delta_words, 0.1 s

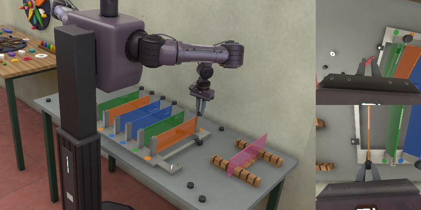R 252 752 1515, 0 100 0, -78 0 62, 16. L -201 711 1828, 0 100 0, 78 0 -63, 16. Base. Camera 891, 2 44 90, 100 -6 0

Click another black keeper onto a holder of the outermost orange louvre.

R down 3 tipaway 0 L right 0 B500500500
